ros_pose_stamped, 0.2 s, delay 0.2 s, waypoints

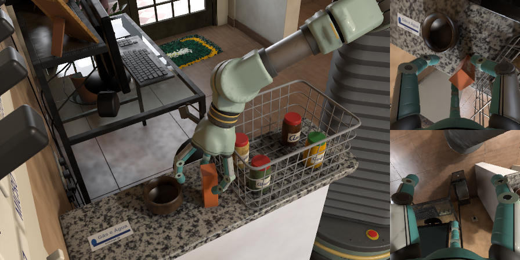R 378 61 277, 0 0 -100, 0 100 0, 142, tips 0 -82 147, 71 41 147, -71 41 147. L 453 721 91, 26 20 -94, 14 -98 -16, 70, tips 0 43 146, 37 -22 147, -37 -21 146. Camera 264 1239 683, 27 -72 -64, -95 -31 -5
right_pose: {position: {x: 0.3785, y: 0.0606, z: 0.2767}, orientation: {x: -0.001, y: -1.000, z: 0.000, w: 0.002}}
right_gripper: {position: 0.1421}
right_thumb: {thumb_x: 0.0000, thumb_y: -0.0818, thumb_z: 0.1467}
right_index: {index_x: 0.0707, index_y: 0.0408, index_z: 0.1467}
right_middle: {middle_x: -0.0707, middle_y: 0.0408, middle_z: 0.1467}
left_pose: {position: {x: 0.4529, y: 0.7208, z: 0.0905}, orientation: {x: -0.984, y: -0.058, z: -0.139, w: 0.092}}
left_gripper: {position: 0.0698}
left_thumb: {thumb_x: 0.0000, thumb_y: 0.0429, thumb_z: 0.1465}
left_index: {index_x: 0.0374, index_y: -0.0215, index_z: 0.1467}
left_middle: {middle_x: -0.0370, middle_y: -0.0214, middle_z: 0.1464}

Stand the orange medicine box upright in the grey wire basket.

right_pose: {position: {x: 0.3784, y: 0.0610, z: 0.2772}, orientation: {x: -0.001, y: -1.000, z: 0.000, w: 0.001}}
left_pose: {position: {x: 0.4514, y: 0.7188, z: 0.0931}, orientation: {x: -0.984, y: -0.062, z: -0.137, w: 0.092}}
left_gripper: {position: 0.0702}
left_thumb: {thumb_x: 0.0000, thumb_y: 0.0428, thumb_z: 0.1463}
left_index: {index_x: 0.0377, index_y: -0.0217, index_z: 0.1468}
left_middle: {middle_x: -0.0371, middle_y: -0.0220, middle_z: 0.1468}
